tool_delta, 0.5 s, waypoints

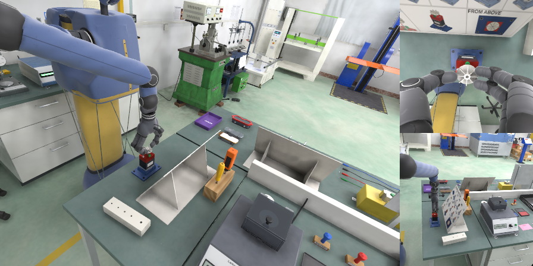R -152 677 791, 0 100 -1, -57 -1 -82, 32, tips 0 -29 159, 15 26 160, -15 25 160. Base. Camera 826, 9 57 82, 99 -15 0

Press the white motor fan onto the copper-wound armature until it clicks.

R497502500501500500486t500510495i500491496m500492496 B500500500
